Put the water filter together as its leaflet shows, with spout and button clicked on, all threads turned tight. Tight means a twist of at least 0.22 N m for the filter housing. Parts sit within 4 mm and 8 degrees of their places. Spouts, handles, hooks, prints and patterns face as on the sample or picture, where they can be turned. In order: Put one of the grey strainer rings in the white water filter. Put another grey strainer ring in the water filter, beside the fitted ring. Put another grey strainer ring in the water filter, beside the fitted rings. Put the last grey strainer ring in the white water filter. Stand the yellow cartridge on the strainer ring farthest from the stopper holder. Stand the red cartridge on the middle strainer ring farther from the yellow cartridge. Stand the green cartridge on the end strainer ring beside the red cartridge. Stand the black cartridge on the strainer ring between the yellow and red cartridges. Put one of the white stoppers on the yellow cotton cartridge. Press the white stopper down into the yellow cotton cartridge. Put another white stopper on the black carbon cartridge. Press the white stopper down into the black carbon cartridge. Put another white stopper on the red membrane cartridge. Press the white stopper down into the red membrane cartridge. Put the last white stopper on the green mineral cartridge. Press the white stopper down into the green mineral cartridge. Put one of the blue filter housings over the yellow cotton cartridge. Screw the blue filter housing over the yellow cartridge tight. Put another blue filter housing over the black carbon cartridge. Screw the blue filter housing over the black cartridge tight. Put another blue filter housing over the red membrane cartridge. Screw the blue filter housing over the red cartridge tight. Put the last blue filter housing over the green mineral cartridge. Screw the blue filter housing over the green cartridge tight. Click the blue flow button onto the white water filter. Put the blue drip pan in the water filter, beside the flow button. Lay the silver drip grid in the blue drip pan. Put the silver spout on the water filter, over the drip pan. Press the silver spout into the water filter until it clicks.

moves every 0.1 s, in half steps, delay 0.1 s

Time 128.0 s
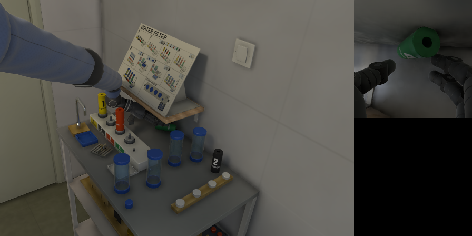C531 R502693564590541512483509598055t500460677i515538678m485538678e438589460

R497500493501502504500
hold
hold
hold
R497500493502500502500
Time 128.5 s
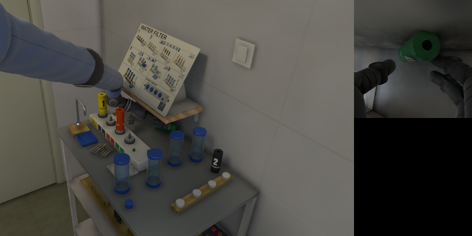C531 R502694564589544511485508599055t500460677i515538678m485538678e439589460

R495506491503502505500
R497512492503502507500
R495512495503500507500
R496510497505500507500
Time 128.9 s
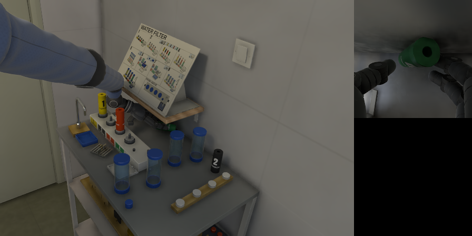C531 R502696563588546511485505599055t500460677i515538678m485538678e440590460

R494508497
R497504495501500504500
hold
hold
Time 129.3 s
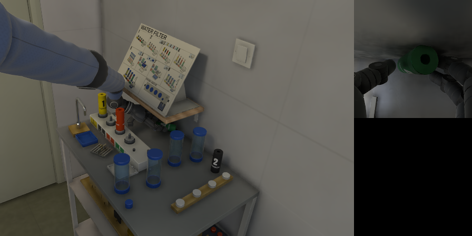C531 R501699563586549512485503599055t500460677i515538678m485538678e442590459

Rt500504500i500496500m500495500
Rt500505500i500495500
Rt500505500m500494500
Rt500505500i500495500m500494500
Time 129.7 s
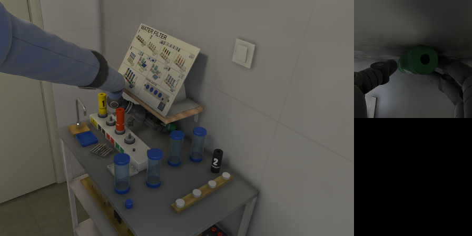C531 R501699564586549512485503599048t500464677i515536678m485534678e442590459

Rt500505500i500495500m500494500
Rt500505500i500495500m500494500
Rt500505500i500495500m500494500
Rt500505500i500495500m500494500
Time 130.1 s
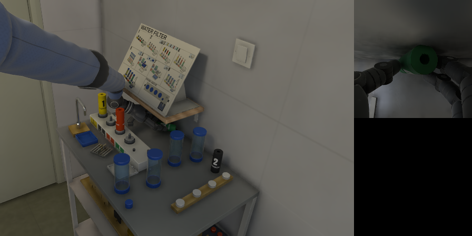C531 R501699563586549512485503599037t500470677i515531678m485528678e443590459

Rt500501500i500494500m500494500
Ri500499500m500494500
Rm500494500
Rm500494500
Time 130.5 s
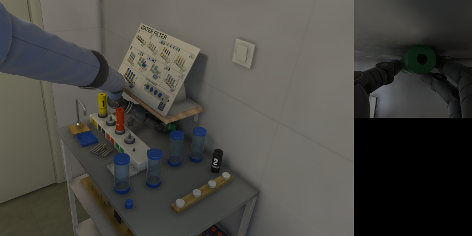C531 R501699563586549512485503599032t500471677i515529679m485521678e443590459

Rm500494500
Rm500494500
Rm500494500
Rt500508498i500494499m500495498
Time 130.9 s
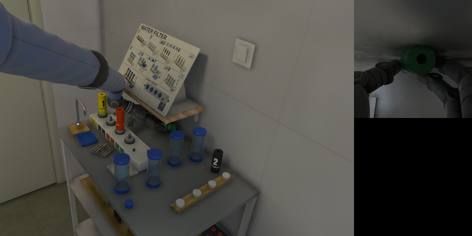C531 R502699563586549512485503599029t500470677i515530679m485515679e443590459

Rt500516495i500488497m500491496
Rt500522492i500484495m500487493
Rt500515495i500489496m500490495
Rt500513496i500490497m500491496
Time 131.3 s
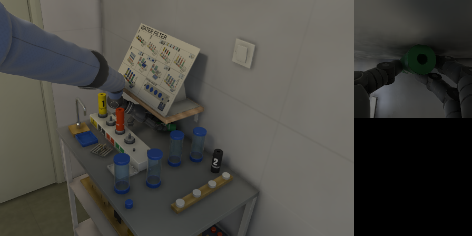C531 R502699563586549512485503599025t500473676i515528678m485514678e443590459

hold
hold
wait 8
R497490495498500498500
R497486495499500496500
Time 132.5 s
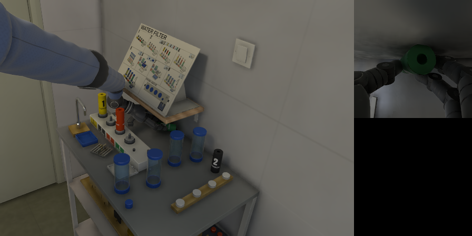C531 R502699563586549512485503599025t500473676i515528678m485514678e442590459

R498482498499498494500
R498482498497498493500t500513496i500489497m500491497
R499482496497500495500
R499484496499500496500
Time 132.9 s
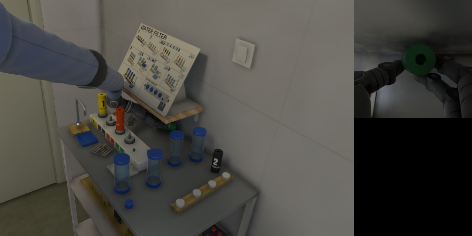C531 R502696564588546511484506599022t500475676i515527678m485512677e441590459

R498486498
Rt500513496i500487497m500491497
R497494495t500515495i500486496m500490496
Rt500517494i500484495m500488495
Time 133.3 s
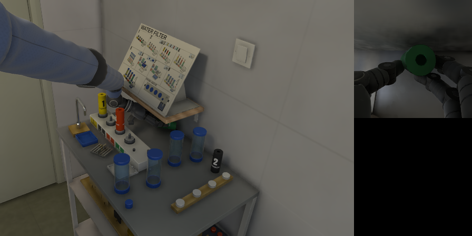C531 R502695564589545511484506599021t500475676i515527678m485511678e441589460

R497496495t500518493
R497500495i500483495m500487494
R495506495
R495510495
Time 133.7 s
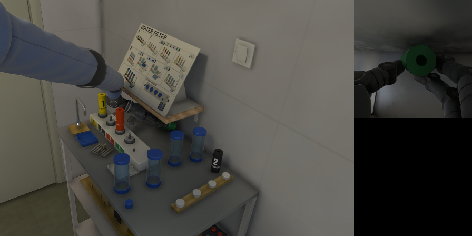C531 R502696564589545511484506599021t500476676i515527678m485511678e441590460

R495508493t500514495i500487496m500490496
Rt500505499i500496499m500497499
Rt500499500i500501500m500501500e486508498
Rt500498500i500502500m500502500e486508498
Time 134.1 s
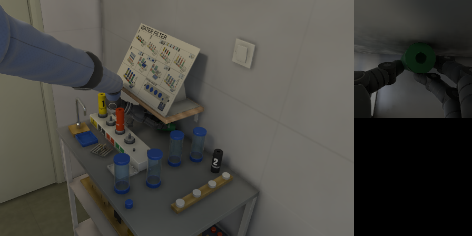C531 R501697563589544511484506599022t500475676i515528678m485512678e438591459

Rt500497500i500503500m500504500e484506500
Rt500496500i500504500m500505500e488508498
Rt500490500i500509499m500521500e490508499
Rt500494500m500523500e490508499
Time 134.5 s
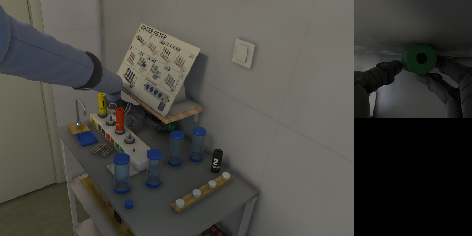C531 R501698563589545511484506599030t500471676i515532678m485516678e438591459

R497494495t500496500i500503500m500516500e488508498
Ri500499500m500505500e488508498
Ri500497500
Ri500497500
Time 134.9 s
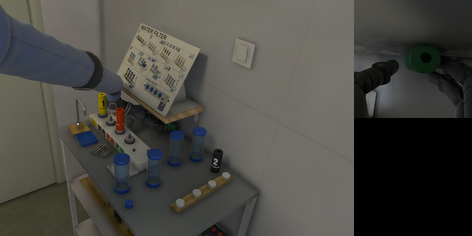C531 R501698563589545511485506599047t500465676i515536678m485534678e438591459

hold
hold
hold
R497496495506504503500
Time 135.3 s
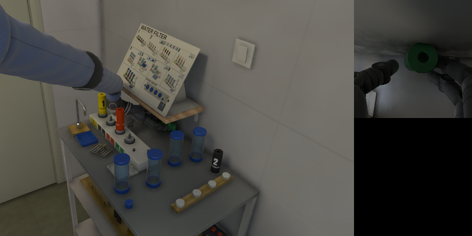C531 R501698563589545511485506599046t500465676i515534678m485534678e438591459

R497498495511506508500
R497500493515506508500
R499502494517506509500
R497504495517506509500
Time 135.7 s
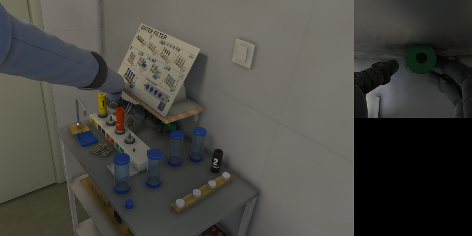C531 R501699563587548512488497599046t500465676i515534678m485534678e442591459

R497502495517506509500
R497502495517506507500
R499500496516506504500
R496500497510504503500
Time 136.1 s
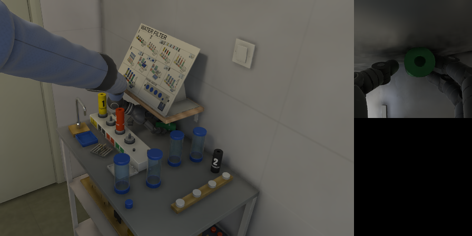C531 R501700563585551514493484599046t500465676i515534678m485534678e449591457

hold
hold
Rt500504500i500496500m500497500
Ri500495500m500496500
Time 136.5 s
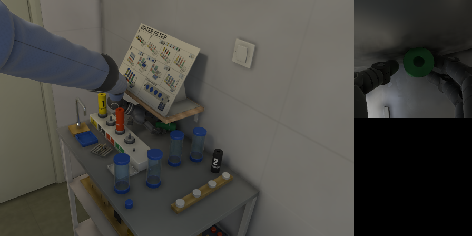C531 R501700563585551514495482598046t500465676i515534678m485534678e450591456

Rt500505500
Rt500505500i500495500m500496500
Rt500504500i500495500m500496500
Rt500504500i500495500m500496500
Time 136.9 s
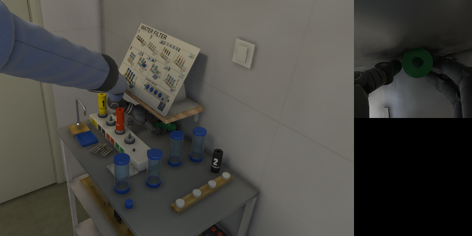C531 R501700563585551514495481598036t500471676i515530678m485529678e451591456

Rt500504500i500494499m500496500
Rt500504500i500494499m500496500
Rt500504500m500496500
Rt500499500m500501500
Rt500506498i500494498m500496499
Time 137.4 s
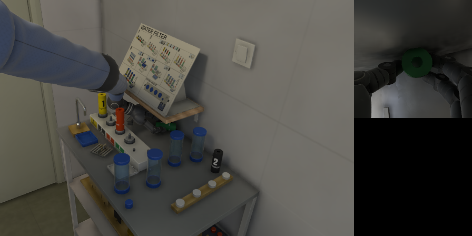C531 R501700563585551515495481598029t500475677i515529679m485525678e451591456

Rt500514495i500488497m500490497
Rt500520492i500484495m500485495
Rt500518493i500483495
Rm500485495
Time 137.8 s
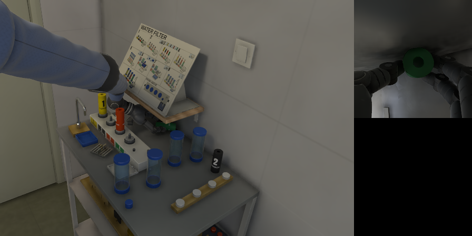C531 R501700563585551515495481598026t500478676i515528678m485525678e451591456

Ri500482495
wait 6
R499492494496500499500
R499488492
R499488492494500497500t500515495i500485496m500487496
R499490492492500497500t500511496i500488496m500490497
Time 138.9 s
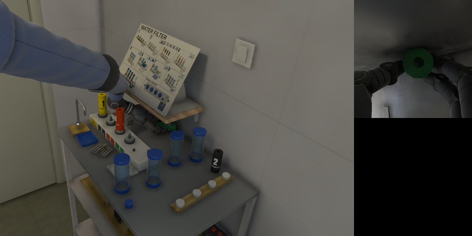C531 R501700563585551514494482598026t500478676i515528678m485524677e452590456

R497492493492500497500
R499490492492500497500
R497490492492500497500i500489497
R499490492492500497500t500514495i500487497m500489497
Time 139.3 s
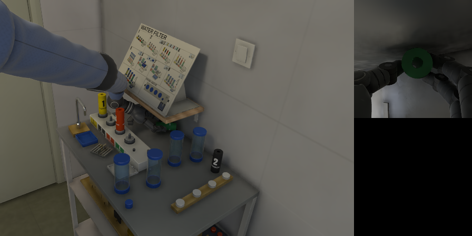C531 R502699562586550512494487599026t500477676i515527678m485524677e449590457

R497492493494500497500t500516494i500486496m500488496
R499492492494502497500t500518493i500484495m500486495
R499492492492502497500
R499492492492500497500
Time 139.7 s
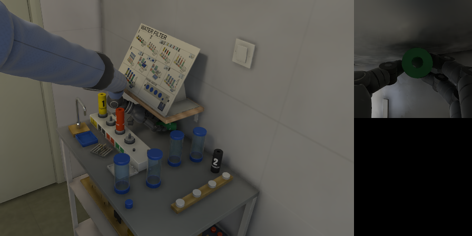C531 R502698561587549509494492600026t500477676i515527678m485523677e446590458

R497492492492500497500m500487496
R499490490492500497500
R499490492492500497500
R501490492492500497500
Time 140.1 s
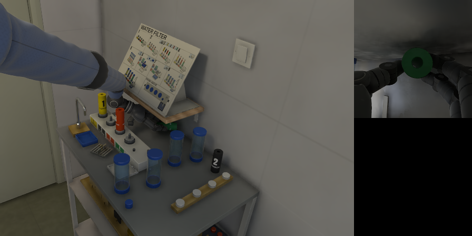C531 R502697560588548506494498600026t500477676i515527678m485523677e442590459

R497492492492500497500
R497490492490500497500e482506501
R499490490490500497500
R501490490492500497500
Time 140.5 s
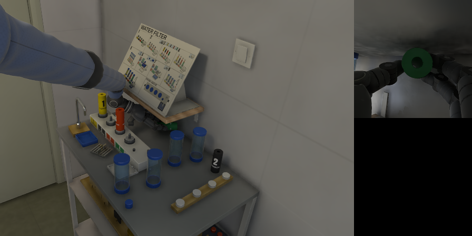C531 R503696559588546503494505600026t500477676i515527678m485523677e438591459

R497492492492498497500e484506500
R499490492490500497500e488508498
R501492490490500497500
R499492490490500497500e484508500
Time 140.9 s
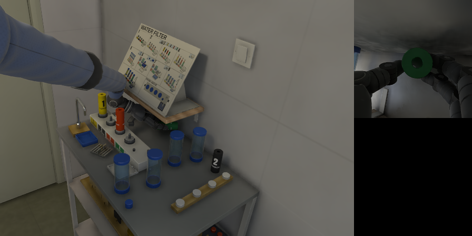C531 R503695558589545500494511599026t500477676i515527678m485523677e438591459

R499490492490498497500e488506498
R499490494490498497500e488506498
R499490494490498497500e490506499
R497490493492498497500e490506499
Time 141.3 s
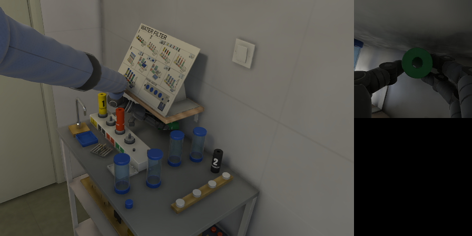C531 R504695557590543498494519598026t500477676i515527678m485523677e437592459

R499490494492498497500e494506499
R499490494490498499500e494506497
R499490494490498499500e496506497
R499490494492498499500e496504497
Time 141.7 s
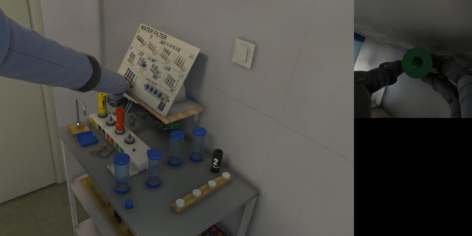C531 R504694557591541496493526596026t500477676i515527678m485523677e437593459

R499492494492498497500e498506498
R499490494492498497500e499506496
R497490493492498499500e498506498
R497490493492498499500e500504498
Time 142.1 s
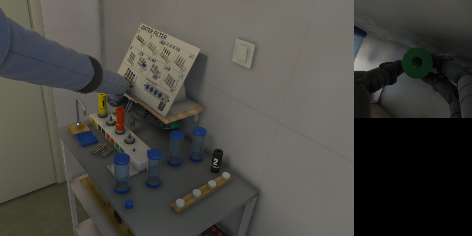C531 R504693557592540494492531595026t500477676i515527678m485523677e438593458

R497492495494498499500e500506498
R497490495494498499500e498504498
R497490493492496499500e498504498
R499490494492496499500e498504498
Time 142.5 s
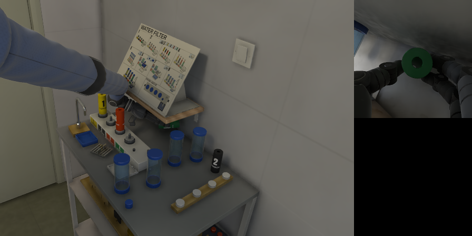C531 R504692557592539494491536593026t500477676i515527678m485523677e441594457

R499492494494498499500e492504499
R497492493494498499500
R497492493494498499500
R497492493494498499500
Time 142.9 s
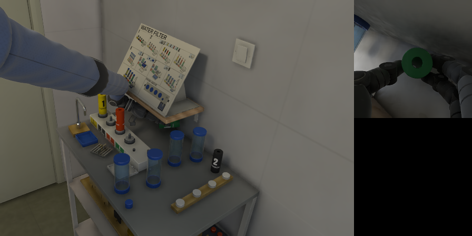C531 R505692557592539494489541590026t500477676i515527678m485523677e443594456

R497492495494498499500
R497492495494498499500
R499492494494498499500
R499492494494498499500
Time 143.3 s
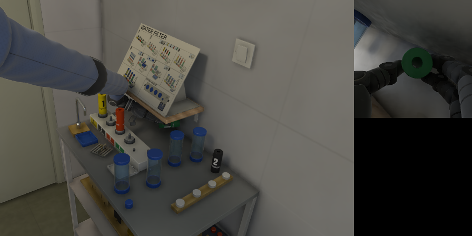C531 R505691557592538493488545588026t500477676i515527678m485523677e441594457

R499492494494498499500
R497492493494496499500
R497492493494496499500
R497494493494498499500
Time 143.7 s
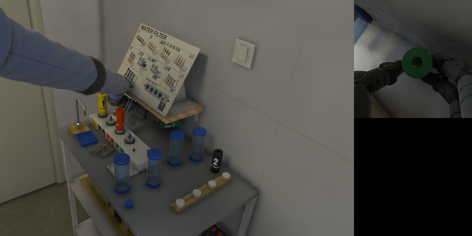C531 R505691556593537494486549586026t500477676i515527678m485523677e441594457

hold
R497494493498500500500
hold
hold
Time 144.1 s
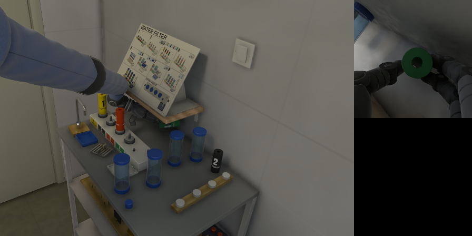C531 R505691556593537493486552584026t500477676i515527678m485523677e441594457

R497494495
hold
hold
R497492493496498499500
R497492493494496499500
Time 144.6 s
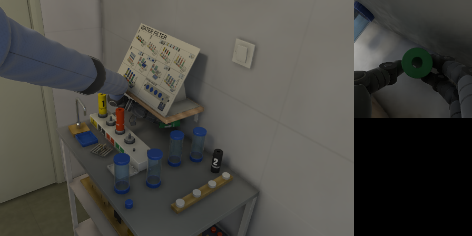C531 R505691556593537493486552584026t500477676i515527678m485523677e440594457

R497492493494496499500
R497492493494498499500
R497492493494498499500
R495490493496496497500
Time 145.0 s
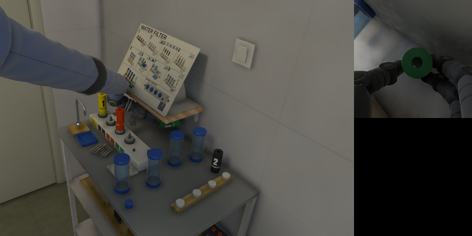C531 R505690556593536494484556581026t500477676i515527678m485523677e441593457

R497492493496496497500
R497492493494496499500
R495492493494496499500
R495492495496494499500
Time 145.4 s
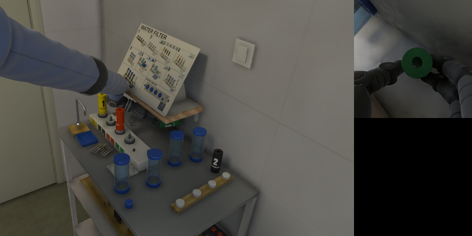C531 R505690556594535495482559579026t500477676i515527678m485523677e442594457

R493494495496494499500
R493492495496494501500
R492492497496494501500
R492494497496494499500
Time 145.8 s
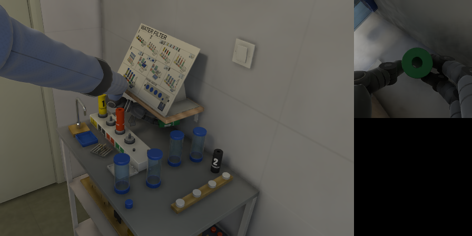C531 R504689556594535499478561576026t500477676i515527678m485523677e447594456

R488496498496492499500
R488496500496492501500
R490496502498492502500
R487498504498490502500
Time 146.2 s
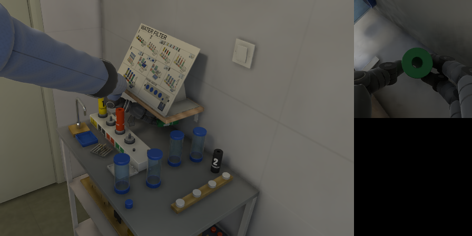C531 R503689556593535503474563573026t500477676i515527678m485523677e450594454

R487498506498488502500
R484498510497488504500
R484500512499490504500
R482500513501488504500
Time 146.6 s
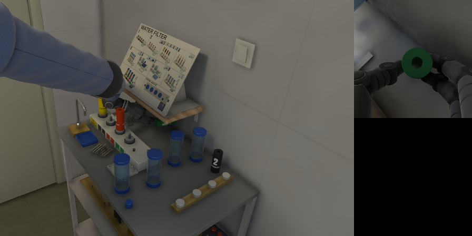C531 R500690559592537510467564569026t500477676i515527678m485523677e455593453

R479500517501488504500
R479500519501486504500
R475500521501486504500
R475500519503486507500
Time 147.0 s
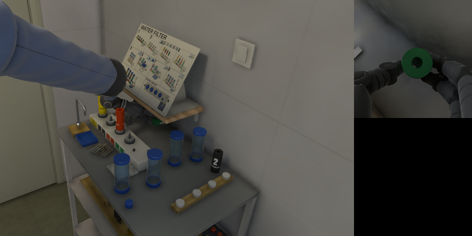C531 R497690563590540518459563567026t500477676i515527678m485523677e457592453

R473498520503488507500
R473496518503490505500
R467498517505492505500
R466498513505492505500
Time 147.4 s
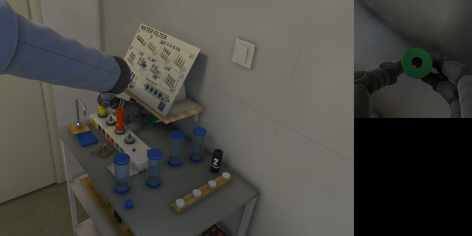C531 R492691568586543526451559564026t500477676i515527678m485523677e460590453

R466498509503494505500
R473496504501496504500
hold
hold
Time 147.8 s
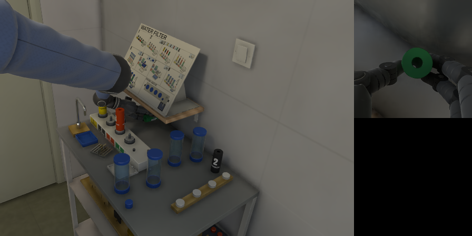C531 R485692571584545531447556563026t500477676i515527678m485523677e460589453

R496498497
hold
hold
hold
